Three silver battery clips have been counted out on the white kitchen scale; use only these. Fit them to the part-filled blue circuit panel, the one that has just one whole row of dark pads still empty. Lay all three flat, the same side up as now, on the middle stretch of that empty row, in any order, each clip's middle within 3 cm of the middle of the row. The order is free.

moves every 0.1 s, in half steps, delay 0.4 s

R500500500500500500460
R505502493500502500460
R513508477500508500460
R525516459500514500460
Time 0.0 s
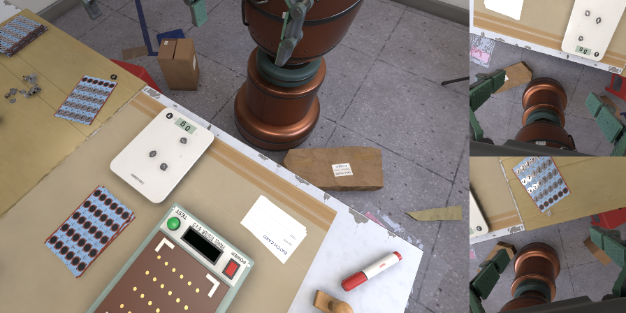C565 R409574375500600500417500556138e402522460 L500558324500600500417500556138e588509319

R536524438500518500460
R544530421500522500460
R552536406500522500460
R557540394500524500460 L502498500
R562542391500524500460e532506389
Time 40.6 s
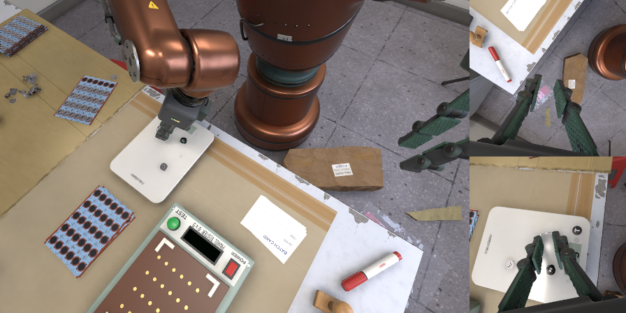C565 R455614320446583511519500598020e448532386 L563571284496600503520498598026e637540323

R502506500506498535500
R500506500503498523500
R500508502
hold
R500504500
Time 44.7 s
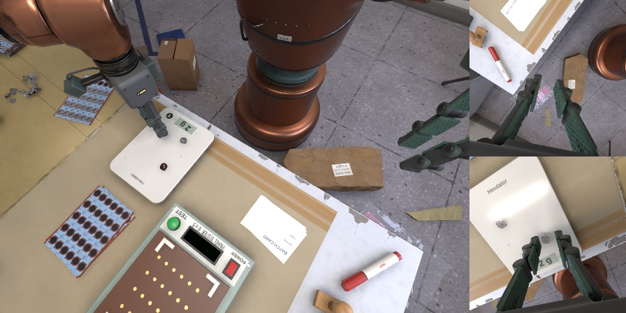C565 R450611321498600499432500574030e421538403 L563571284496600503520498598026e637540323

R504508500500488500500
R508516499500478500500
R510524499500468500500e503508492
R512528499500466500500
R508524499500474500500
R504518500
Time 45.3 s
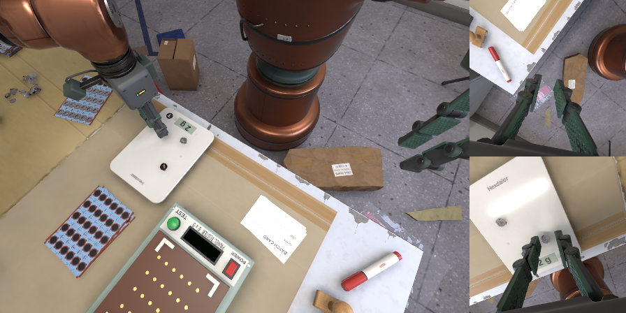C565 R450612321500600500429500570030e421540403 L563571284496600503520498598026e637540323

R500510500
hold
hold
hold
R500500502500500500485
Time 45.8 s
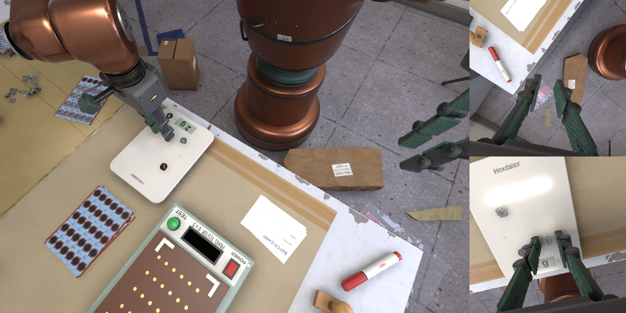C565 R452616321500600500417500556030e421542402 L563571284496600503520498598026e637540323

hold
hold
hold
hold
hold
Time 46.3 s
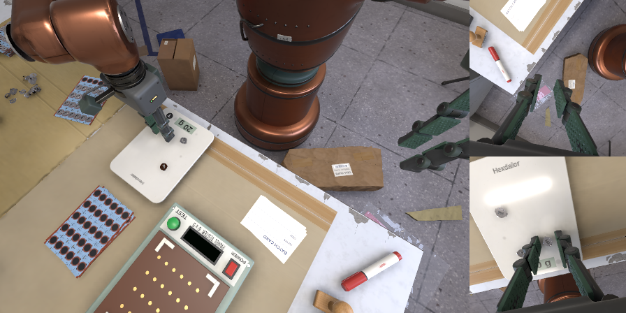C565 R452617321500600500417500556027e421542402 L563571284496600503520498598026e637540323

R500494500500500500496
R500488500
R498478504500506500500
R491472509500514500500
R477468521500526500500
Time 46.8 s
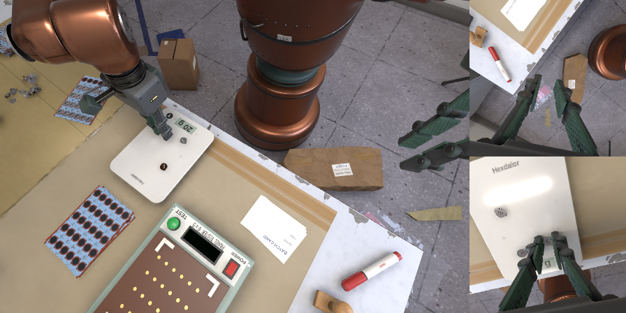C565 R452617321500600500417500556018e421542402 L563571284496600503520498598026e637540323

R461470536500536500500
R446474550500542500500
R430478564500546500500
R421482571502548500500
R414486576502548500500e453482585
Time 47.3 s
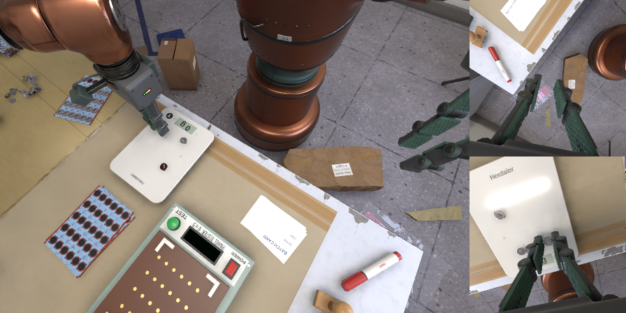C565 R450612322500600500423500563018e420540403 L563571284496600503520498598026e637540323

R414490576502548500500e458486581
R414494576502548500500e461486586
R416498576500548500500e461492586
R414502578500548500500e467494585
R414506576500548500500
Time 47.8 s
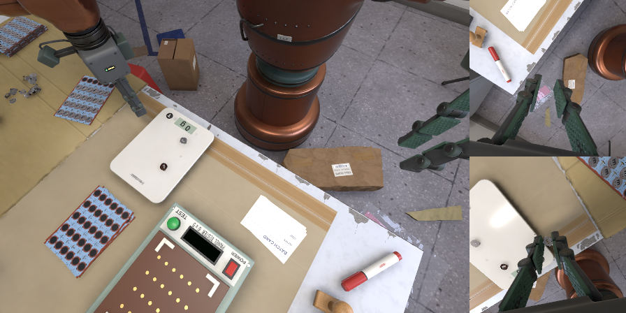C565 R435609335500600500447500585018e411536417 L563571284496600503520498598026e637540323

R414508576502548500500
R416512578502548500500
R416518576502548500500
R421524571500548500500
R432528560500546500500
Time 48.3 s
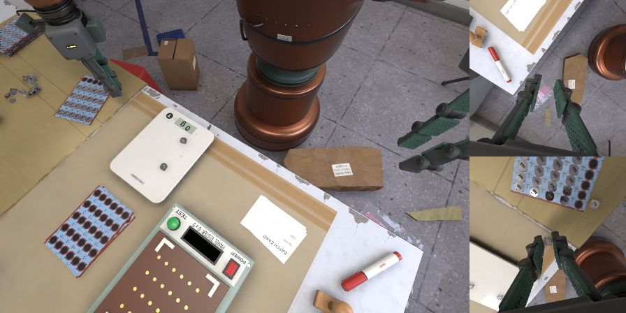C565 R418609350500600499478501598018e404535434 L563571284496600503520498598026e637540323

R450530546500544500500
R468530530502538500500
R482526516502528500500e499500512
hold
R498506502500508502500
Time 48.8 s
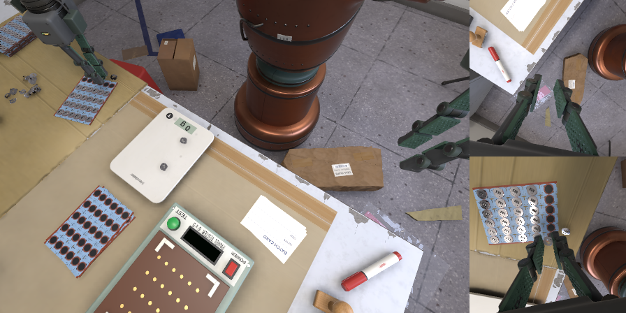C565 R403612363500600500508500600018e399537450 L563571284496600503520498598026e637540323

hold
hold
hold
R500510502
R498518502
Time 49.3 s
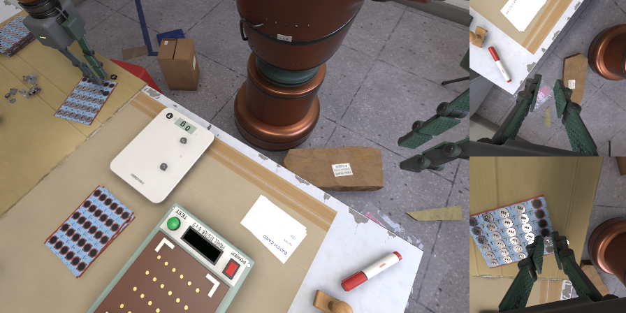C565 R398617367500600501527499596018e398538453 L563571284496600503520498598026e637540323

R498522502
R498518502
R500512502498500498500
hold
hold
R500498500500500500500
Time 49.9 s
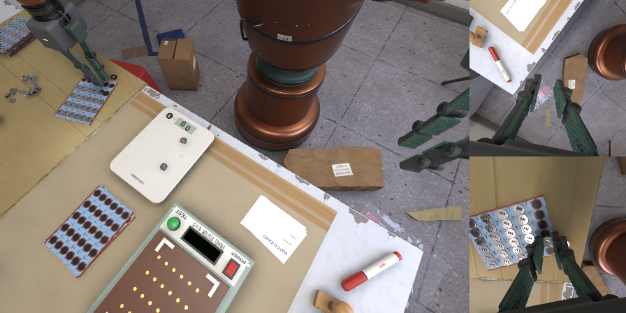C565 R398619367499600500527500596018e398538453 L563571284496600503520498598026e637540323

hold
hold
R500500500500500500510
R500500500500500500505
hold
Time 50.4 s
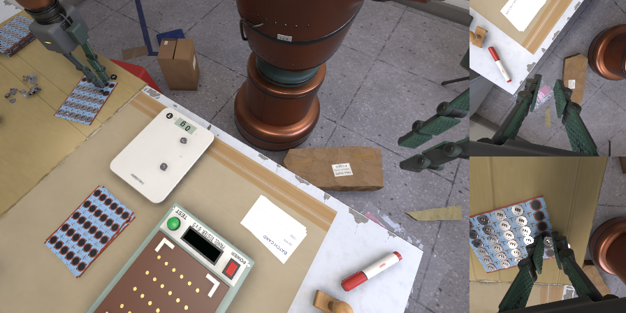C565 R398621367500600500527500596018e398539453 L563571284496600503520498598026e637540323

hold
R502494502
R502484502
R504474499500502500500
R511464491500504500500
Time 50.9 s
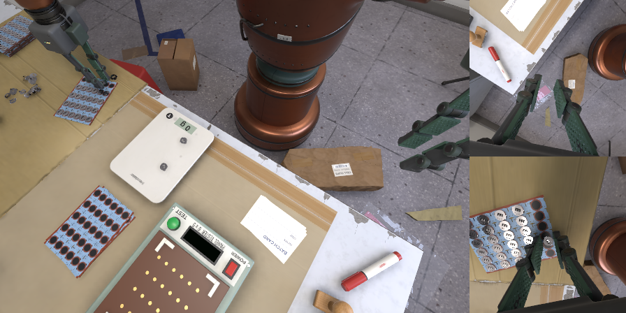C565 R398621367500600500527500596023e398539453 L563571284496600503520498598026e637540323

R527462479500506500500
R547460463500508500500
R567462448500510500500
R585466434500512500500e523476430
R596474425500512500500
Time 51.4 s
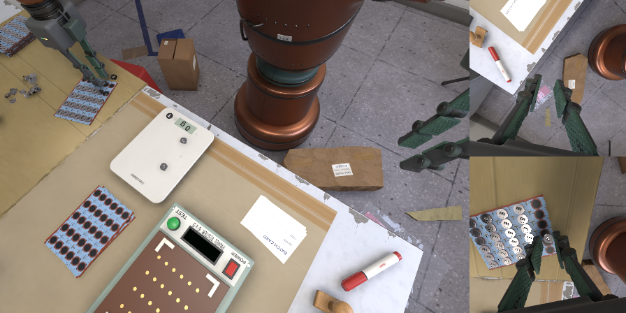C565 R399617367500600500528500596023e398538453 L563571284496600503520498598026e637540323

R603478420500512500500
R605484420500512500500
R607488418500512500500
R607490418500512500500e548486405
R607492418498512500500
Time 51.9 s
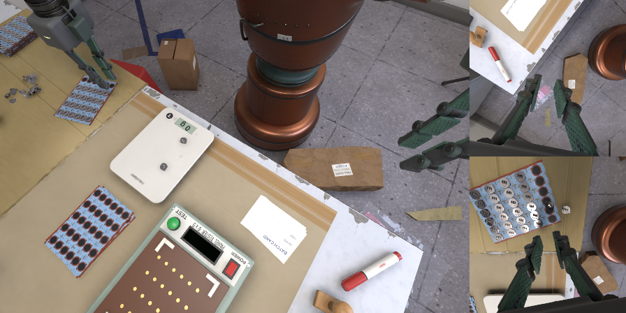C565 R412610357500600500535500594023e401534442 L563571284496600503520498598026e637540323

R605496418498512500500
R605500418498512500500
R605502418498512500500
R607504418498512500500
R600508424498512500500e571504418
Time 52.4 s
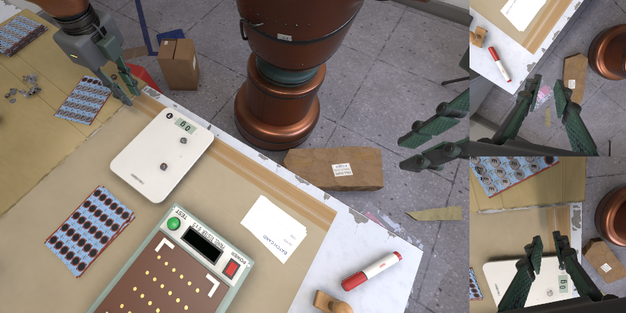C565 R431608342500600501542499591023e410532423 L563571284496600503520498598026e637540323

R589510432498512500500
R569514448498512500500
R551516462498510500500
R531514478498508500500
R516510488
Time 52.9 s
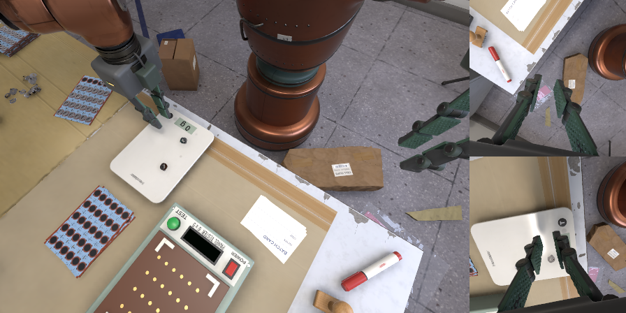C565 R455608324500600501550499587023e423533404 L563571284496600503520498598026e637540323

hold
hold
hold
R500506502500500500506
R500516502
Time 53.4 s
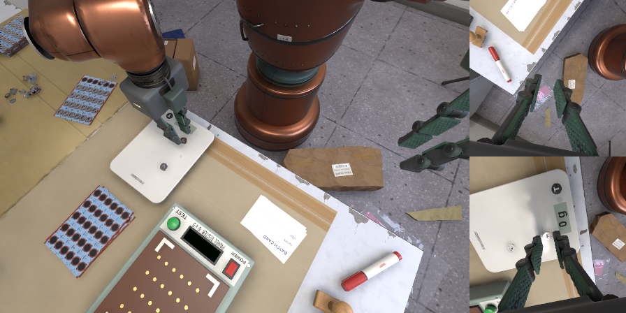C565 R465611316500600500556500583023e432534395 L563571284496600503520498598026e637540323

R500522502
R500526502
R500522500
R500518500
R500510500
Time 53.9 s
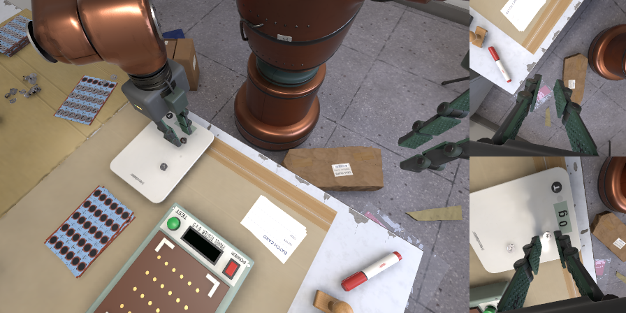C565 R465613316500600500556500583029e431535395 L563571284496600503520498598026e637540323

hold
hold
R500500502500500500486
hold
hold
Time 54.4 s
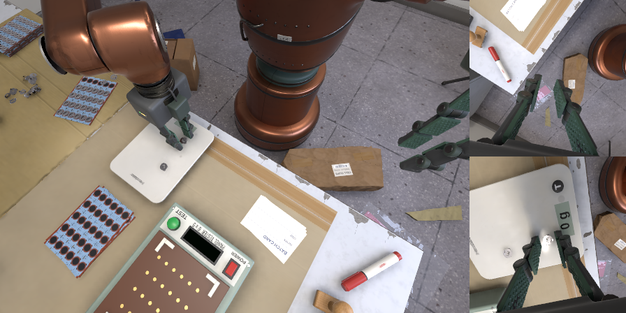C565 R465617316500600500556500583029e431537395 L563571284496600503520498598026e637540323

hold
R500498500
R500492500
R498482502500498500497
R491474509
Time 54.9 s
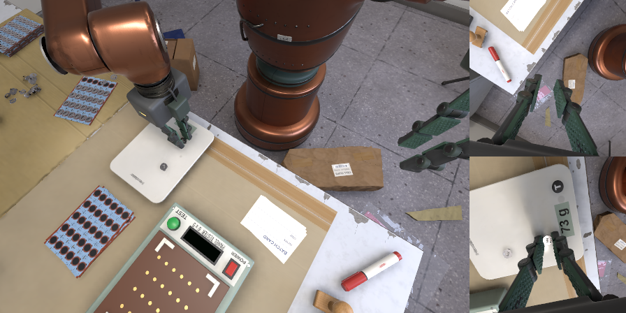C565 R465617316500600500556500583017e431537395 L563571284496600503520498598026e637540323

R478468517500494502500
R457468535500492500500
R436470548500490500500
R413476566500488500500e437482573
R398482576500488500500e431484584
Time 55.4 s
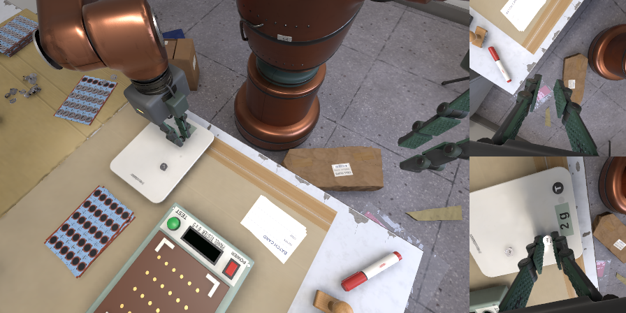C565 R465615316500600500555500583017e431536395 L563571284496600503520498598026e637540323

R389486583500488500500e429484598
R389490585500488500500
R387494587502488500500
R387496585502488500500
R387498587502488500500
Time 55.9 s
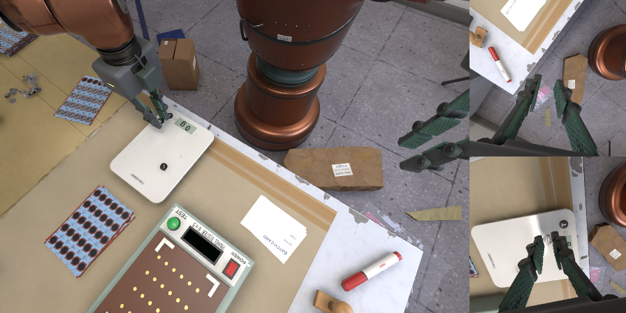C565 R449609327500600500549501587017e421532406 L563571284496600503520498598026e637540323

R389500587502488500500
R389506587502488500500e460508598
R387512585502488500500e466508595
R387516585502488500500
R391518583500488500500
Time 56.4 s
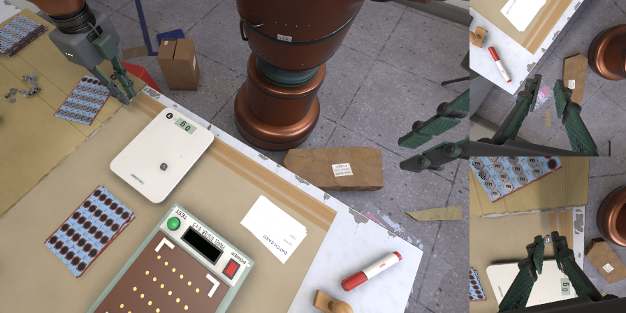C565 R429608342500600499542501591017e408532427 L563571284496600503520498598026e637540323

R402526575502488500500
R418530562500488500500
R442532543502490500500
R464530528500492500500
R482522514
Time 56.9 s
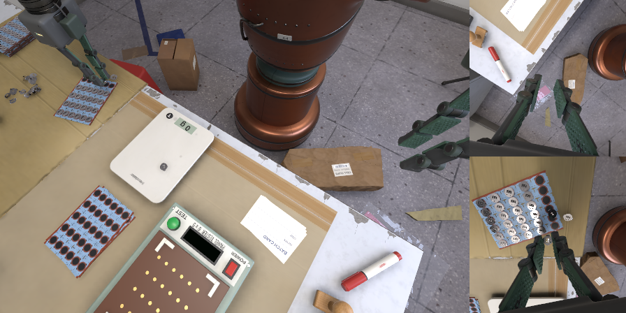C565 R404611361500600500533500594017e400535446 L563571284496600503520498598026e637540323

R493512507500498502500
hold
hold
R500498500
hold
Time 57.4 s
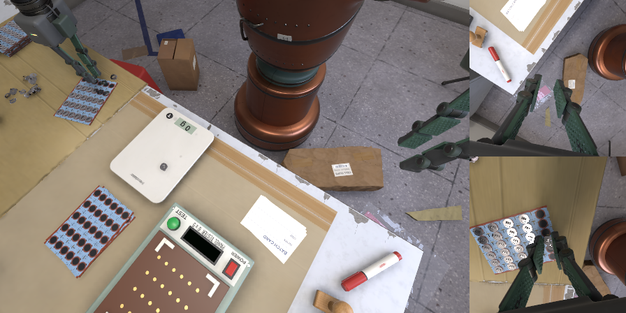C565 R394617368501600500527500596017e397539455 L563571284496600503520498598026e637540323

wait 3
R500498500
hold
hold
R500508500
R502516502
R502522502
R502520502
hold
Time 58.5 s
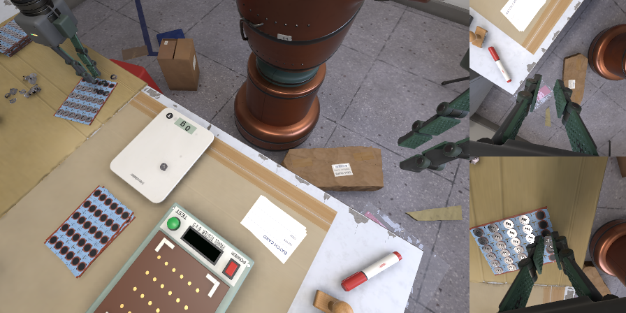C565 R393617368500600500527500596017e397539455 L563571284496600503520498598026e637540323

hold
R500500500
hold
hold
R500500500500498500505
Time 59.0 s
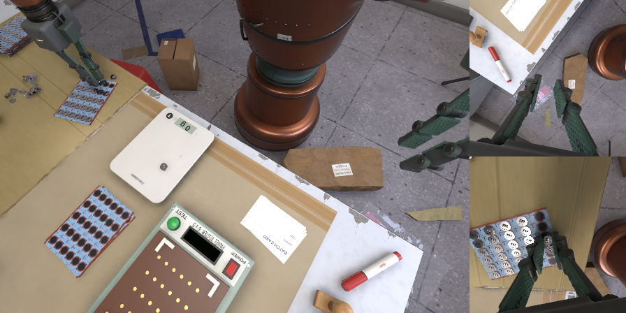C565 R394620369500600500527500596017e397540455 L563571284496600503520498598026e637540323

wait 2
R500498500500500500500
R500494502
R500484502e504488502
R504472497500504500500
R512464487500508500500
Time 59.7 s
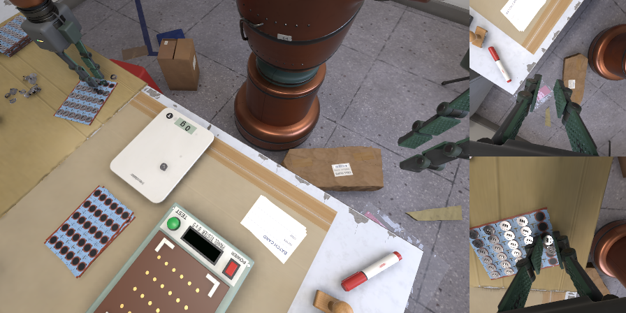C565 R394621368500600500527500596022e397540454 L563571284496600503520498598026e637540323

R528460471500514500500
R545460449500518500500
R563464427500522500500
R580466409500524500500e527478409
R589474398500526500500
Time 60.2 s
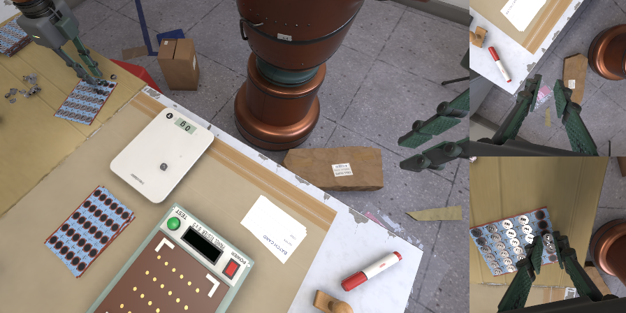C565 R394617368500600500528500596022e398538454 L563571284496600503520498598026e637540323

R594478393500526500500
R596484389500526500500
R598486389500526500500
R598490389498526500500
R598494389498526500500e566498389
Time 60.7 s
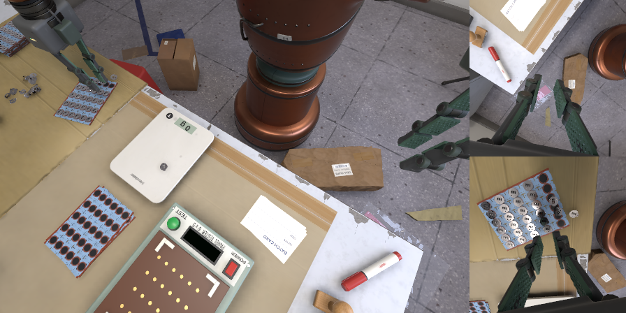C565 R406610354500600500542500591022e402535440 L563571284496600503520498598026e637540323

R596496389498524502500
R598498389498524502500
R598502389498524502500
R598506389498526500500
R591510396498526500500
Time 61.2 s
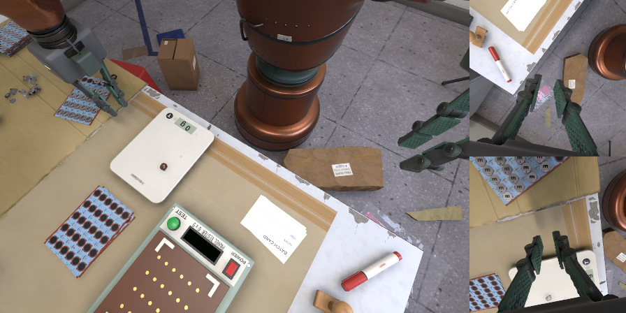C565 R426608332500600501558499581022e412534417 L563571284496600503520498598026e637540323

R580512409498526500500
R563514427498524502500
R545518449498520502500
R528516467498514502500
R514510484498508500500
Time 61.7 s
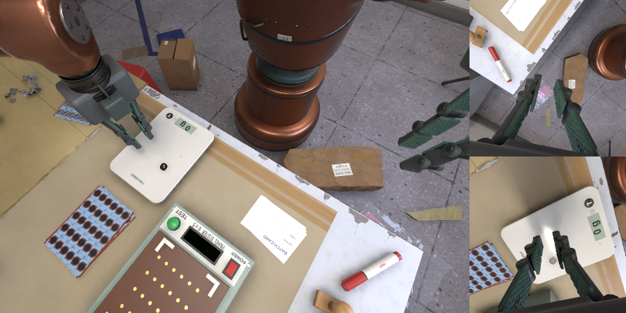C565 R446608309500600501572499570022e431538394 L563571284496600503520498598026e637540323

hold
hold
R500500500
hold
R500502500500500500506
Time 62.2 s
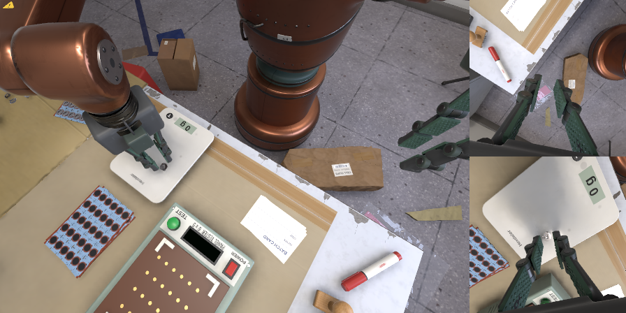C565 R455611298500600501580500560022e443544384 L563571284496600503520498598026e637540323

R498508502
R498516502
R498524502
R498526502
R498524502
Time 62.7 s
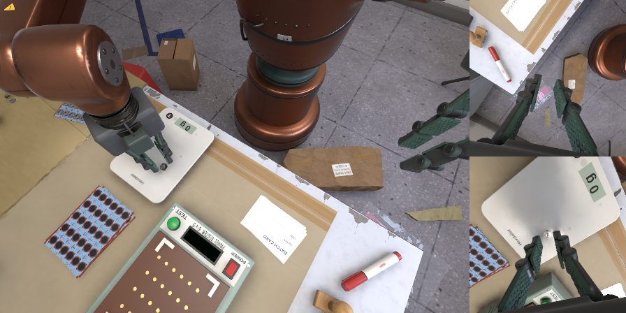C565 R456611298500600500580500559027e443544384 L563571284496600503520498598026e637540323

R498518502
hold
R500504500
hold
hold
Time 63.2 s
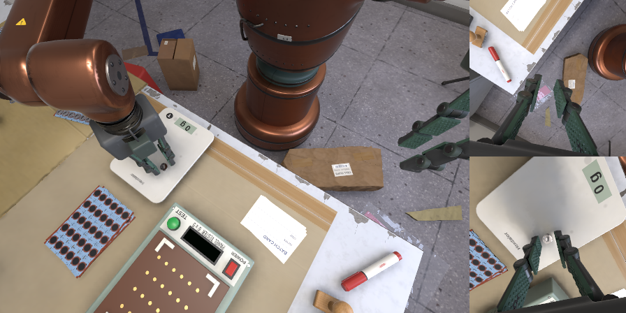C565 R455616298500600501580500559028e442546384 L563571284496600503520498598026e637540323

hold
R500500500500500500487
hold
hold
hold
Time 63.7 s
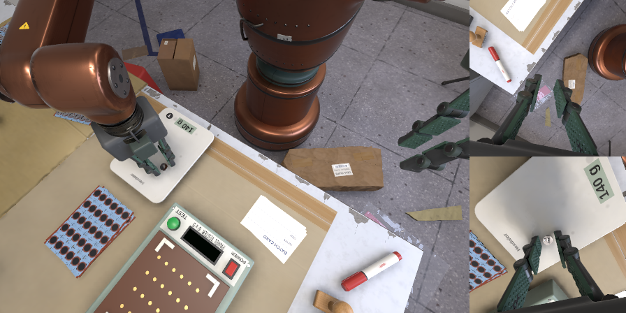C565 R455617298500600500580500559028e442546384 L563571284496600503520498598026e637540323

R500498502
R500492502
R500484504498500500497
R493474509498496500500
R481468522498492500500
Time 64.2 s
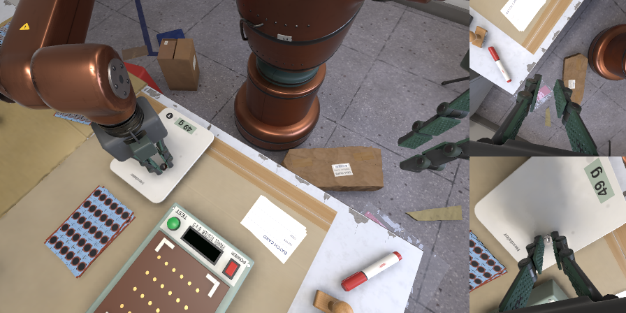C565 R455617298500600500580500559017e442546384 L563571284496600503520498598026e637540323

R463468542500486500500
R444472560500482500500e437462555
R428476578502478500500e424458575
R416480590502476500500
R409484600502476498500
